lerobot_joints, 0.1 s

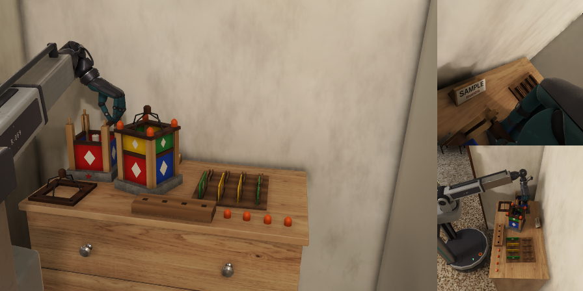R joints 2 101 227 -39 -97 76, 758 -144 1136, -4 -3 -100, 8 -100 3, 7, tips 15 35 122, 20 59 122, 4 56 124, -12 52 119, -28 54 107. Torso joints 693. Base. Camera -541 -407 1492, 94 -6 -33, -5 -100 3
{"j1.pos": 2.4, "j2.pos": 101.4, "j3.pos": 227.0, "j4.pos": -39.0, "j5.pos": -96.5, "j6.pos": 76.3, "grip.pos": 8, "thumb_x.pos": 14.6, "thumb_y.pos": 35.5, "thumb_z.pos": 122.2, "index_x.pos": 20.4, "index_y.pos": 59.4, "index_z.pos": 122.1, "middle_x.pos": 3.6, "middle_y.pos": 55.7, "middle_z.pos": 123.6, "ring_x.pos": -12.3, "ring_y.pos": 52.4, "ring_z.pos": 119.1, "little_x.pos": -27.5, "little_y.pos": 53.9, "little_z.pos": 107.0, "t1.pos": 693.2, "forward.pos": 0.0, "left.pos": 0.0, "turn_left.pos": 0.0}

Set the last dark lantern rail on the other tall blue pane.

{"j1.pos": 2.2, "j2.pos": 101.4, "j3.pos": 224.1, "j4.pos": -39.2, "j5.pos": -96.1, "j6.pos": 76.1, "grip.pos": 0, "thumb_x.pos": 13.3, "thumb_y.pos": 51.7, "thumb_z.pos": 116.1, "index_x.pos": 20.3, "index_y.pos": 52.6, "index_z.pos": 120.2, "middle_x.pos": 4.5, "middle_y.pos": 48.9, "middle_z.pos": 120.7, "ring_x.pos": -11.8, "ring_y.pos": 50.7, "ring_z.pos": 118.6, "little_x.pos": -27.5, "little_y.pos": 54.3, "little_z.pos": 106.9, "t1.pos": 693.2, "forward.pos": 0.0, "left.pos": 0.2, "turn_left.pos": 0.0}
